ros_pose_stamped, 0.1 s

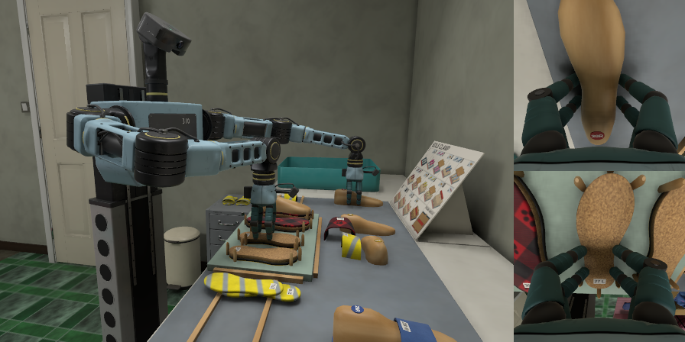R 400 19 58, 0 0 -100, 32 -95 0, 33, tips 18 -24 130, 19 26 131, -19 23 131, -19 -24 131. L 521 571 33, 0 0 -100, 24 -97 0, 48, tips 19 31 132, 19 -32 132, -19 -33 132, -19 31 132. Base. Camera 774 -707 366, -47 87 -17, 88 48 0
right_pose: {position: {x: 0.3999, y: 0.0191, z: 0.0582}, orientation: {x: -0.987, y: -0.163, z: 0.000, w: 0.000}}
right_gripper: {position: 0.0335}
right_thumb: {thumb_x: 0.0183, thumb_y: -0.0241, thumb_z: 0.1304}
right_index: {index_x: 0.0186, index_y: 0.0255, index_z: 0.1309}
right_middle: {middle_x: -0.0186, middle_y: 0.0232, middle_z: 0.1307}
right_ring: {ring_x: -0.0186, ring_y: -0.0235, ring_z: 0.1305}
left_pose: {position: {x: 0.5211, y: 0.5711, z: 0.0329}, orientation: {x: 0.993, y: 0.120, z: 0.001, w: 0.000}}
left_gripper: {position: 0.0476}
left_thumb: {thumb_x: 0.0187, thumb_y: 0.0313, thumb_z: 0.1321}
left_index: {index_x: 0.0186, index_y: -0.0325, index_z: 0.1317}
left_middle: {middle_x: -0.0186, middle_y: -0.0331, middle_z: 0.1318}
left_ring: {ring_x: -0.0186, ring_y: 0.0312, ring_z: 0.1315}
base: {forward: 0.0000, left: 0.0000, turn_left: 0.000}

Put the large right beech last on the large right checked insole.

right_pose: {position: {x: 0.4014, y: 0.0179, z: 0.0683}, orientation: {x: -0.987, y: -0.163, z: 0.000, w: 0.000}}
right_gripper: {position: 0.0408}
right_thumb: {thumb_x: 0.0183, thumb_y: -0.0302, thumb_z: 0.1305}
right_index: {index_x: 0.0186, index_y: 0.0305, index_z: 0.1309}
right_middle: {middle_x: -0.0186, middle_y: 0.0302, middle_z: 0.1308}
right_ring: {ring_x: -0.0186, ring_y: -0.0306, ring_z: 0.1305}
left_pose: {position: {x: 0.5210, y: 0.5710, z: 0.0319}, orientation: {x: 0.993, y: 0.120, z: 0.000, w: 0.000}}
left_gripper: {position: 0.0315}
left_thumb: {thumb_x: 0.0187, thumb_y: 0.0155, thumb_z: 0.1265}
left_index: {index_x: 0.0186, index_y: -0.0075, index_z: 0.1237}
left_middle: {middle_x: -0.0186, middle_y: -0.0071, middle_z: 0.1237}
left_ring: {ring_x: -0.0186, ring_y: 0.0084, ring_z: 0.1239}
base: {forward: 0.0000, left: -0.0002, turn_left: 0.000}
